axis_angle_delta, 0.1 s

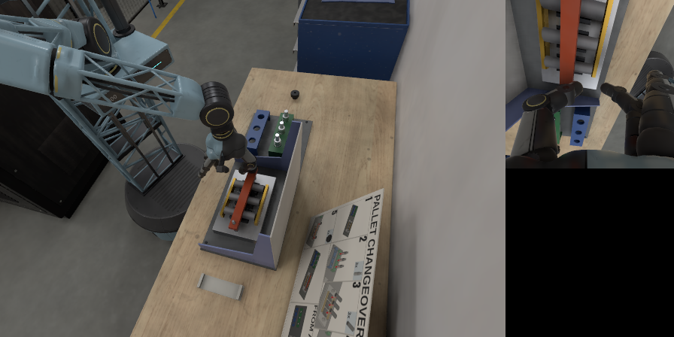R 655 4 110, 0 1 -100, -88 -48 -1, 31, tips 0 -25 173, 30 106 172, 0 30 177, -30 100 173. Camera 1067 -304 849, -41 38 -83, 79 61 -11

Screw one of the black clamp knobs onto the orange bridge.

position: -1.3 1.6 -0.1; rotation: 0.02 0.35 0.94 0.6; gripper: 3.2; thumb: 0.0 -0.1 0.1; index: 0.0 -0.1 0.0; middle: 0.0 0.0 0.0; ring: 0.0 0.0 0.0
